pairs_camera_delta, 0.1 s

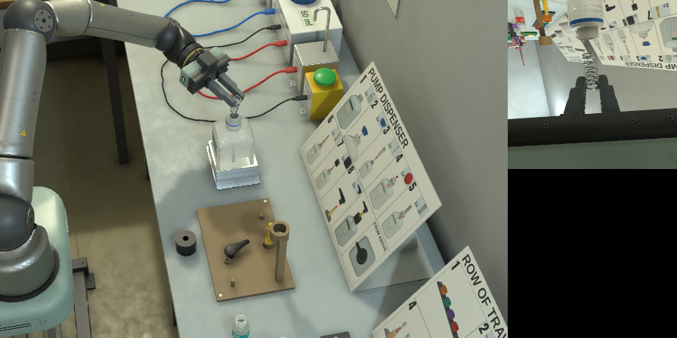R -41 -156 1859, 70 66 -25, 69 -54 49, 17. Base. Camera 1529, 3 -66 -75

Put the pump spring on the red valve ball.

position x=+0 y=+5 z=+6 rotation rx=+0.0 ry=-0.1 rz=+0.1 grip=-17
